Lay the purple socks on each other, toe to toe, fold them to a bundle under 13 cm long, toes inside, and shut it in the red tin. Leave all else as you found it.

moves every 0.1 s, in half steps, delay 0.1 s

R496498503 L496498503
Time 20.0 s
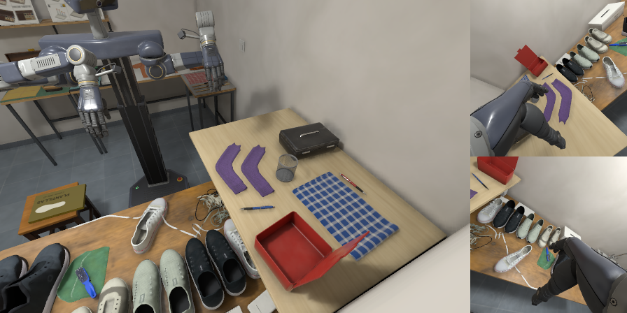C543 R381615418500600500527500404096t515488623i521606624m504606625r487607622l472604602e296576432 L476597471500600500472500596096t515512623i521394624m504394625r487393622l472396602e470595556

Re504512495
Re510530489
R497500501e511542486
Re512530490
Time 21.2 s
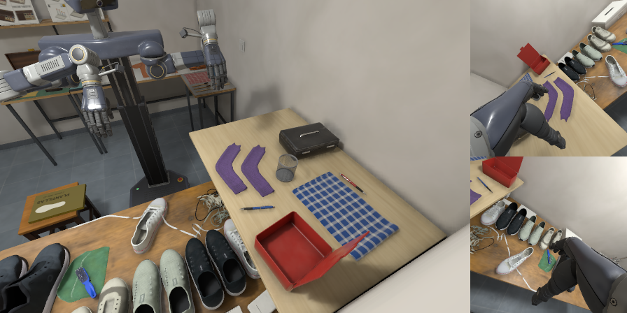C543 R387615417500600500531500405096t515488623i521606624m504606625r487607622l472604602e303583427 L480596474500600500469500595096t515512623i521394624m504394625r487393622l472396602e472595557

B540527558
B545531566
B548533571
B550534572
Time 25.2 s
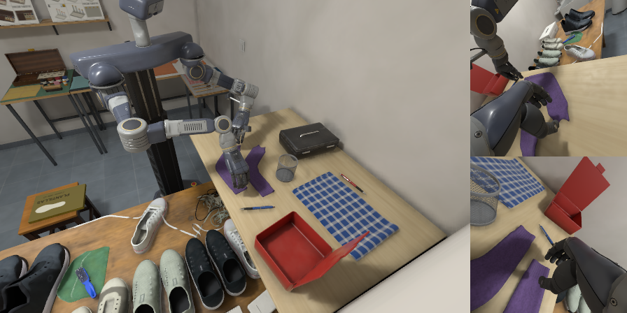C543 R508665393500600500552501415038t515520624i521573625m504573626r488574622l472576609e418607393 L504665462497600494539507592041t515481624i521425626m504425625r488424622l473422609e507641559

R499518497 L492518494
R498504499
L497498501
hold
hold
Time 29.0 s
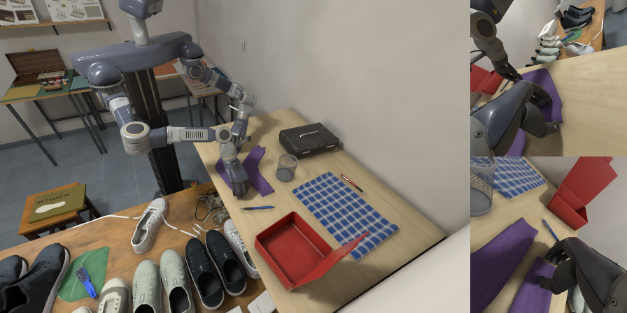C543 R508674391500600500551500414037t515521624i521573625m504573625r488574622l472576609e418612394 L503674460497600494539507592042t515482624i521425626m504425625r488425622l473422609e503647558

R494508504i500496500m500496500r500495500l500495500 L495510491i500505500m500505500r500505500l500504500
R495508502t501503500i500496500m500496500r500495500l500495500 L495510491i500505500m500505500r500505500l500504500
R494508504t501503500i500496500m500496500r500495500l500495500 L494512488i500506500m500505500r500505500l500504500
R494508504i500496500m500496500r500495500l500495500 L494512488t500498500i500506500m500505500r500505500l500504500
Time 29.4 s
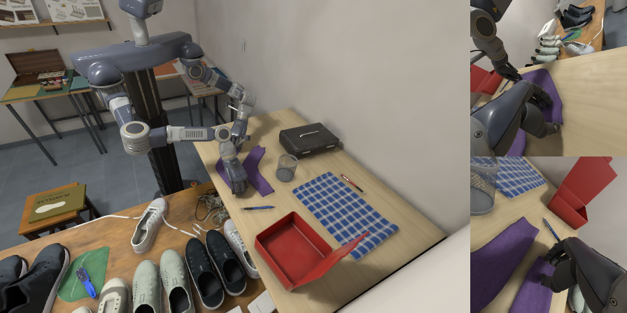C543 R507674393500600500551500414027t514526624i521568625m504568625r488567622l472569609e418612394 L503674460498600494539506592037t515484625i521432626m504431625r488431622l473427609e504647557

R496508505t500502500i500496500m500496500r500495500l500495500 L494512490i500506500m500505500r500505500l500505500
R496508505t500502500i500496500m500496500r500495500l500495500 L494512490i500506500m500505500r500505500l500505500
R495508506t500501501i500496500m500496500r500495500l500495500 L494512490t500495500i500506500m500505500r500505500l500505500
R493508505t501501501i500496500m500496500r500494500l500495500 L495512491t500494500i500506500m500505500r500505500l500506500
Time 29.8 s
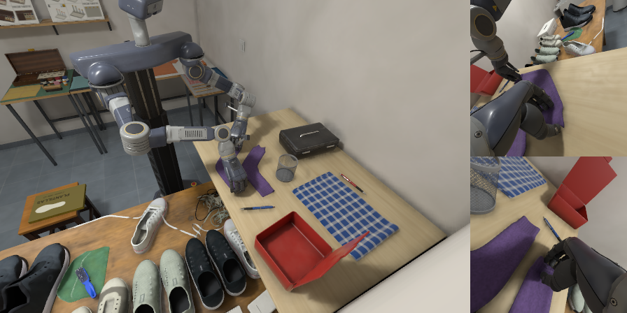C543 R507674394500600500551499414018t514530623i521563625m504563625r488561622l472563609e418612394 L502674458498600495539506592036t515489625i521439626m504438625r488437622l472433610e505647556

R494508504t501501501i500496500m500496500r500494500l500494500 L495512491i500506500m500505500r500505500l500506500
R494508504t500501501i500495500m500496500r500494500l500494500 L494512490t500493500i500506500m500505500r500505500l500506500
Rt500501501i500495500m500496500r500494500l501494500 L494512490t500493500i500507500m500505500r500505500l500506500
Rt500501501i500495500m500496500r500494500l501494500 Li500507499m500505500r500505500l500506500
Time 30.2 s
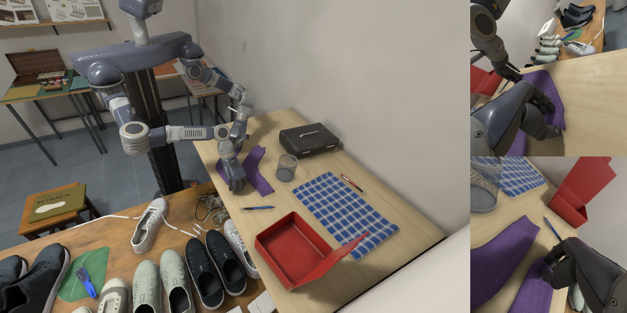C543 R506674395500600499551499414008t515535623i521558625m504558625r488554622l472556609e418612394 L502674457498600495539505592034t515493625i521445626m504444625r488443622l472440610e505646554

R497508501t500502501i500495500m500495500r500494500l501494500 L496512494i500506499m500505500r500505500l500506500
Rt500503501i500495500m500495500 Lt500491500m500505500r500506500l500506500
Rt500504500i500494499m500495500 L495510496m500505500r500505500l501506500
R496498498t500505500i500494499m500495500 L497500496t501478498i499505498m500503498
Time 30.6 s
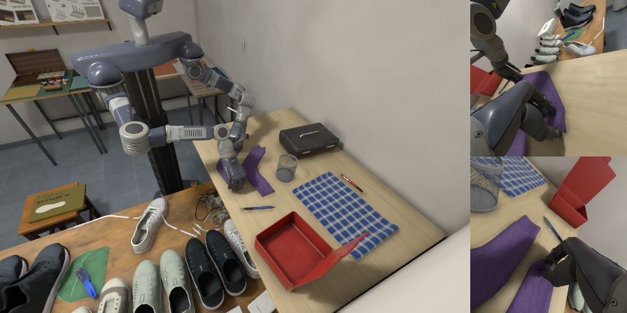C543 R506674395501600500551499414001t515537624i521553626m504553625r487547622l473549610e418612394 L501674456498600495539505592029t515496625i521453624m504450626r488450622l472447610e505646554

R496486498t501502500i500494499m500495500 L497488496t502467496i499509496m500505497
R498466499t501508498i499495498m500498499 L496466498t503462491i498513494m501509496
R496448503t502520493i498489496m500495497 L493448501t502473492
R494450504t504531487i498484493m501493495 L494450504t502477492e519474494
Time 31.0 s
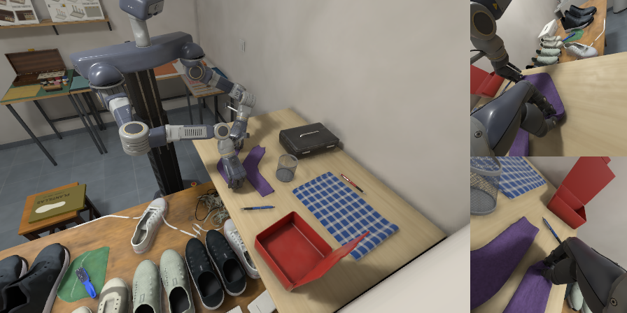C543 R506671394500600500551500414000t515537625i522551626m504549626r488547622l473549609e417610393 L502671455497600494539507592000t516472623i521459622m505456623r488453622l473451610e506646554

R495462502t504532485i498482492m501492495 L495464502t502476492m499503498e518476495
R496480500i499481492m501492496 L497482501e509488495
R498494499 L498494499
Rt504530486i497482492 Lt502476491
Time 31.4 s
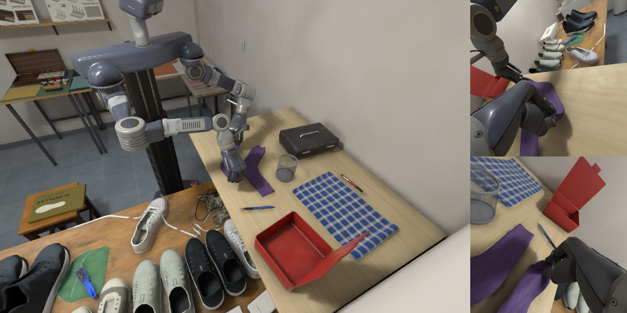C543 R506663395500600499551499414000t514540625i522551626m504550625r488547622l473548609e417606393 L501663456497600493539507592000t516470623i521457623m504458623r488453622l473452610e509642553

Rt504531486m501491496 Lt502477492
Ri496482492
Lt502477492
hold
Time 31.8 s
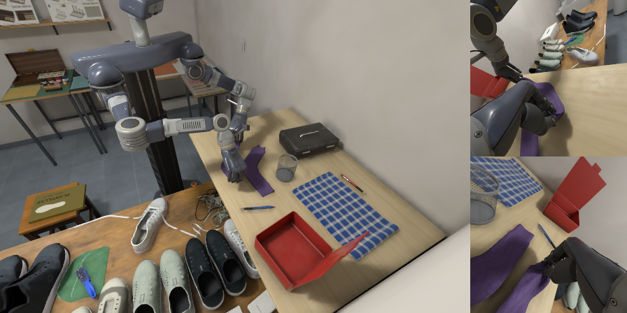C543 R506663395500600500551500414000t515540625i523550626m505550626r488547622l473548609e417606393 L501663456497600493539507592000t516470623i521456623m504458623r488453622l473452610e509642553

R497500501 L497500501
Lt502477491
hold
R496500500
hold
R504500500496500498500 L505498498
R518498500493500497500 L521498497500502500500
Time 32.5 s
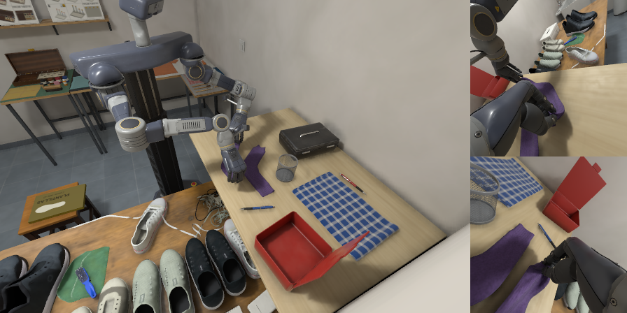C543 R506663395500600499551499414000t515540625i524550626m505550626r488547622l473548609e417606393 L501663456497600493539507592000t516469623i521456623m504458623r488453622l473452610e509642553

R532498498486502491500 L540500495
R546498496481504489500 L556500494501504498500
R555500496479504488500 L565498494501504498500
R557500497477504487500 L568498493500504500500
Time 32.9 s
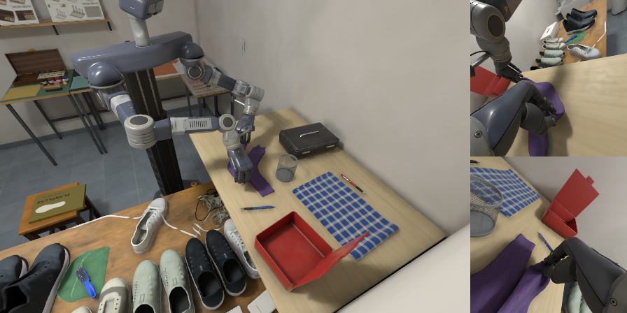C543 R515663394506599488549487414000t515540625i524550626m505550626r488547622l473548609e422606397 L512663455497600494541507591000t516469623i521456623m504458623r488453622l473452610e511640551

R555506496481504489500 L565506494500504500500e517482479
R555518498486504491500 L562518497e511488481
R547526499 L555526498e506496483
R538528500496500498500 L540530500
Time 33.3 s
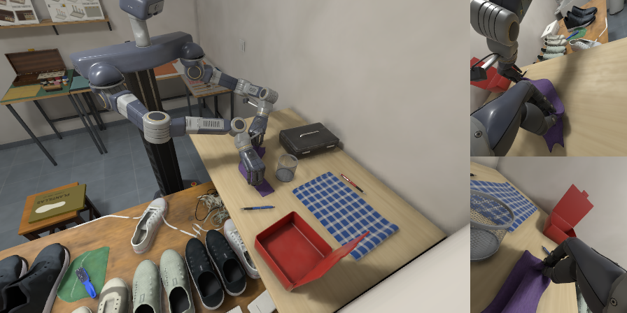C543 R528666393512596476545473415000t515540625i524550626m505550626r488547622l473548609e432608407 L527666454496600494543507590000t516469623i521456623m504458623r488453622l473452610e514637547

R527524500 L529526501499500497500
R518518500 L518516500
R509510500 L509508500
L502504501
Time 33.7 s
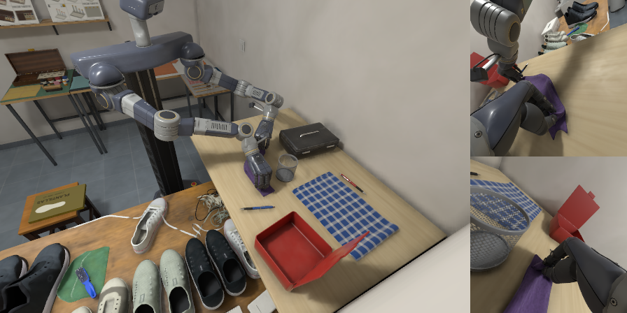C543 R535671392512596475545472415000t515540625i524550626m505550626r488547622l473548609e438612415 L533671453497600494543507590000t516469623i521456623m504458623r488453622l473452610e514638545

R497498501
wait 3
Rt504530486i496483492r500501500l499501500 Lt502478493m501502499l499499500
Rt502519492i497493497m499499498r499507501l499505501 Lt501487497i499500500m500493502r499491501l497491502
Rt501496498i499511501m498513499r499518501l497519501 L496496498t499507501i501477504m499474504r498476502l497475502
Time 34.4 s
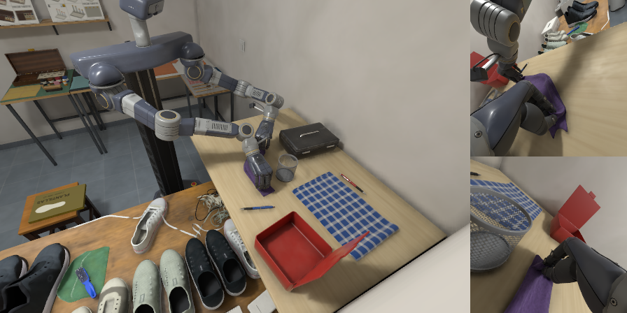C543 R535671392513596475545472415000t515540625i523550626m505550626r488547622l473549609e439613416 L533671454497600494543507590000t516469623i521456623m504458623r488453622l473451610e514638545

Rt501480500i500519500m499520501r499524500l500525500 Lt499521501i501466503m500461502r498469500l499467500
Rt501476500i499522499m500523500r500517499l500519500 Lt499526501i500464500r500472499
Ri499517499m500514500r501508499l501509499 L497498501t500518500i499478498r502483498
Rt500492500i500508499r501506499l501506499 Lt500507500i499490498m500493499l502493498
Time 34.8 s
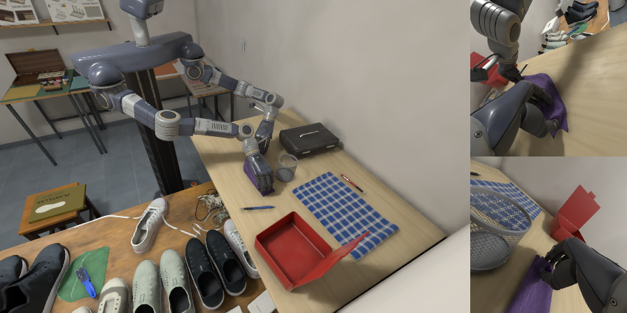C543 R535671392513596475545472415026t515527624i521567626m504568626r486568622l471571610e439613416 L533671453497600494543507590045t515484625i522426627m504423626r486424623l470421611e514638545

Ri500502500l501504499 Lt500501500
Lm500498500r500499500
Rr500502500
hold
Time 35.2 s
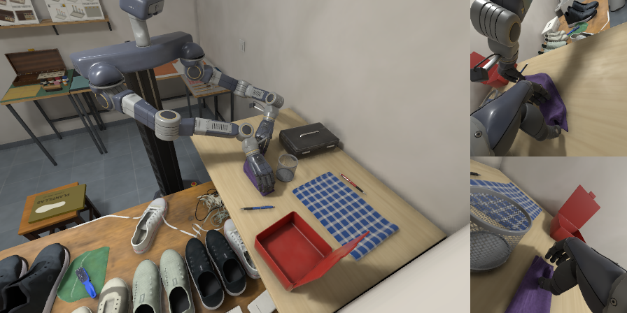C543 R535671392513596475545472415041t515519624i521575625m504574625r487575621l472577609e439613416 L533671453497600494543507590060t515491624i521416625m504416625r487416622l472414609e514638545

R497496501
R496492503 L497496501
R492472512 L497492501
R485450522 L496490500
R480424532t500501500 L496486500
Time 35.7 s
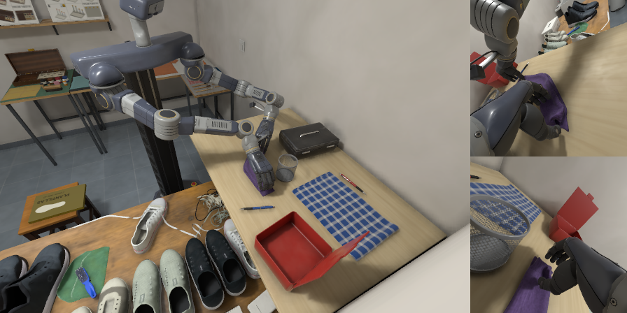C543 R534667394513596475545472415041t515519624i521575626m504574625r487575621l472577609e439611415 L534670453497600494543507590060t515491624i521416625m504416625r487415622l472414609e514637545

R473410538502498501500 L496482500
R447422527503490504500e464460451 L497484501
R418448509505480507500e431470422 L497490501
R397470492509472509500e407480408 L498492499500498500500e504492497
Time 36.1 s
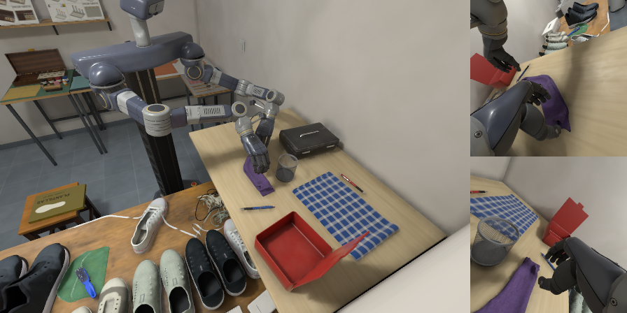C543 R526651401513597477550474417040t515519624i521575626m504574625r487575621l472577609e434602408 L534667454497600494543507590060t515491624i521416625m504416625r487415622l472414609e515636545

R387482485511468510500 L498494499
R384488484511468510500 L501496503500498500500
R383492485510468512500 L500500504500496500500
R386488487508466511500 L504496506500494500500
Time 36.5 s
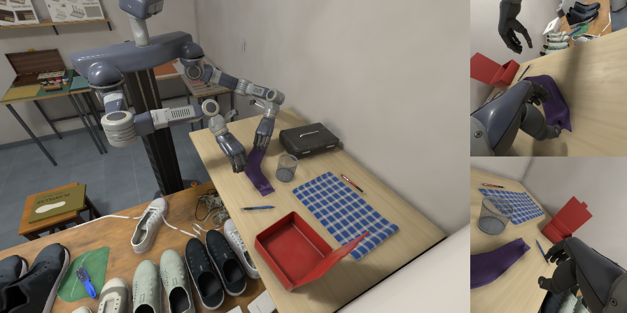C543 R502647398510599486569483430040t515520624i521575626m504574625r487575621l472577609e411598389 L534667454497600494542507591060t515491624i521416625m504416625r487415622l472414609e515636545

R386488487508466511500 L505496504500494500500
R386490487511466510500e366504475 L503502504
R389490486511468510500e368508487 L499510502
R402490486509472509500e387508499 L497516501
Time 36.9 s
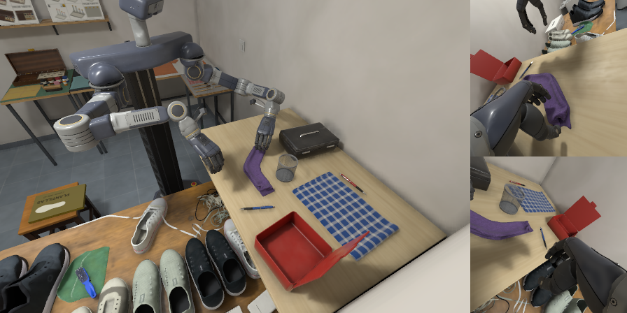C543 R478645396505600495585493448040t515520624i521575626m504574625r487575621l472577609e383596381 L535667455497600494539507592060t515491624i521416625m504416625r487415622l472414609e515636546

R420492490507476508500e415510506 L497520501
R443494494506482505500e438506508 L499524502
R461496497505488504500e463506507 L499524502
R481498498e483504503 L499520502
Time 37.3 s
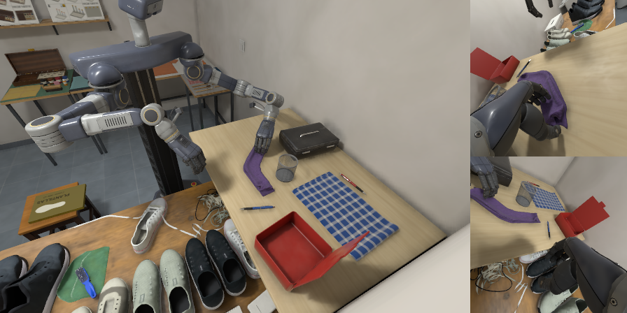C543 R462644394501600500593499462040t515520624i521575626m504574625r487575621l472577609e362597381 L535672454497600494539507592060t515491624i521416625m504416625r487415622l472414609e513638546

L499514502
R497500501
hold
hold
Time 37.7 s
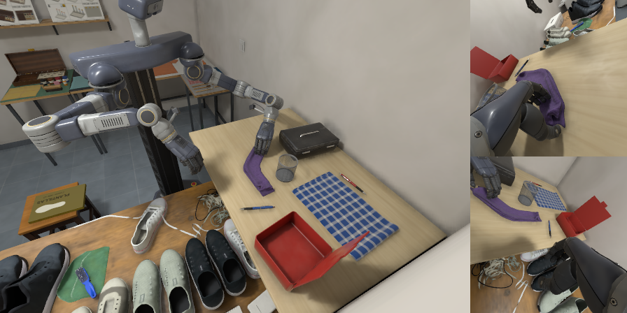C543 R461643393500600500593500464040t515520624i521575626m504574625r487575621l472577609e360598382 L535674454498600494539507592060t515491624i521416625m504416625r487415622l472414609e513639546

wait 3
R501498503
hold
hold
R500500500
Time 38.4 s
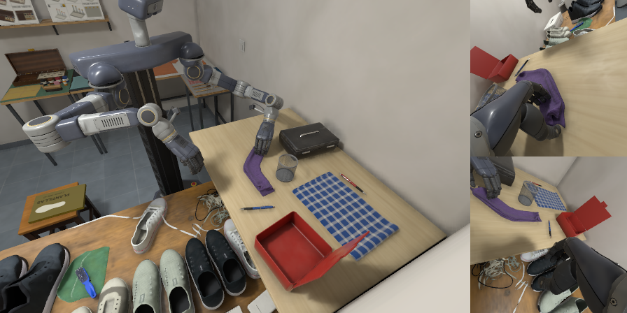C543 R461643393500600500593500464040t515520624i521575626m504574625r487575621l472577609e360598382 L535674454498600494539506592060t515491624i521416625m504416625r487415622l472414609e513639546

hold
Lt500495501i500505501m500504500r500504500l500505500
L498504499t500494500i500506500m500505500r500505500l500506500
L497504496m500505500r500505500l500506500
L496506494499500502500t500496500i500505500m500505500r500505500l500506500
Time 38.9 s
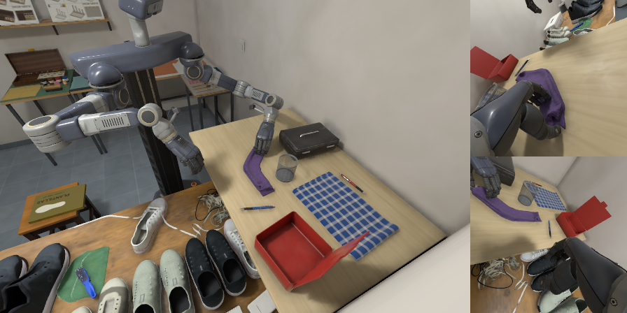C543 R461643393500600500593500464040t515520624i521575626m504574625r487575621l472577609e360598382 L535674454498600494539506592056t515490625i521419626m504418625r487418622l472418609e513639546

L495504493t500495500i500505500m500505500r500505500l500506500
L495504493i500505500m500505500r500505500l500506500
L494506495i500505500m500505500r500505500l500506500
L494506495t500494500i500505500m500505500r500505500l500506500
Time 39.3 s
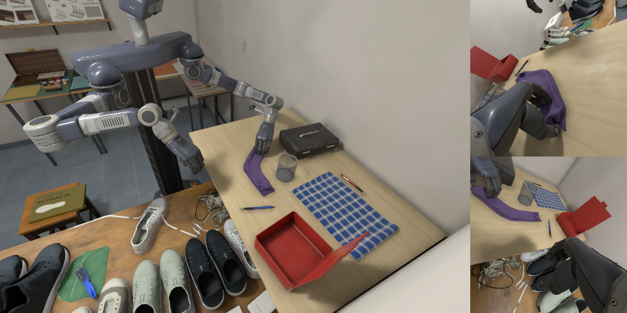C543 R461644393500600500593500464040t515520624i521575626m504574625r487575621l472577609e360598382 L535674453497600494538506592050t515489624i521425625m504424625r487424622l472425609e513639545

L494506495i500504500m500505500r500505500l500505500
L495506493t500494500i500505500m500505500r500506500l500505500
L495506493t500493500i500505500m500505500r500506500l500505500
L495506493m500505500r500506500l500505500
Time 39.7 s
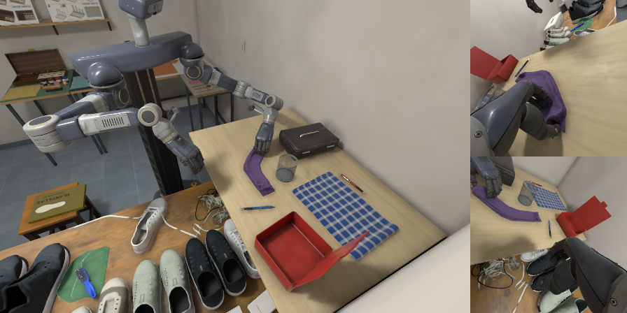C543 R461643393500600500593500464040t515520624i521575626m504574625r487575621l472577609e360598382 L534674452497600494539506592044t515489625i521430625m504429625r487430622l472432609e513639544

L494506495t500492500i500505500m500505500r500506500l501505500
L494506495t500492500i500505500m500505500r500506500l501505500
L495506493t501492500i500505500m500505500r500506500l500505500
L495506493t501491500i500505500m500505500r500506500l500505500
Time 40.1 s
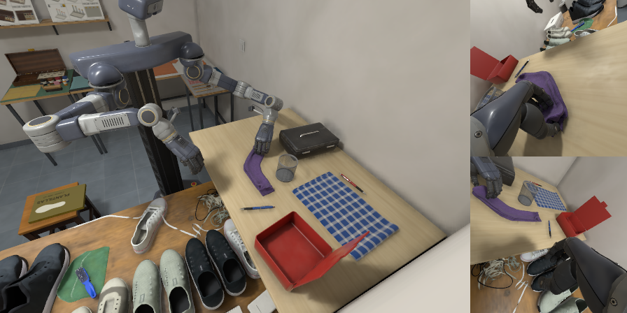C543 R461644393500600500593500464040t515520624i521575626m504574625r487575621l472577609e360598382 L533674451497600494539506592034t514485625i521436625m504435625r487438622l473438609e514639543

L494506495t501491500i500505500m500505500r500506500l500505500
L494506495t500491499i500505500m500505500r500506500l500505500
L494506495t500490499i500505500m500505500r500506500l500505500
L495506496t500491499i500505500m500505500r500506500l500505500
